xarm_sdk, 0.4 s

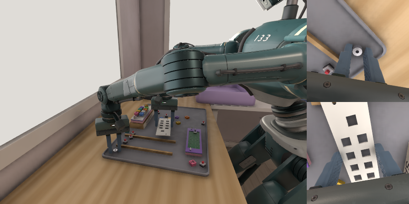R 409 -61 44, -1 5 -100, 100 -1 -1, 57. L 580 113 21, 0 1 -100, 92 40 0, 21. Base. Camera 376 629 390, 11 -94 -33, -99 -12 0
right.set_servo_cartesian([408.9, -61.2, 43.8, -179.5, -2.9, 89.5])
right.set_gripper_position(444)
left.set_servo_cartesian([580.2, 113.4, 20.9, -179.9, -0.4, 113.7])
left.set_gripper_position(162)
base.move(0.0, 0.0, 0.0)

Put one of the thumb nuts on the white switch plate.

right.set_servo_cartesian([376.1, -54.4, 59.1, -179.6, -2.8, 122.4])
right.set_gripper_position(399)
left.set_servo_cartesian([580.2, 112.8, 20.5, -179.9, -0.3, 113.7])
left.set_gripper_position(71)
base.move(-0.2, 0.0, 0.0)
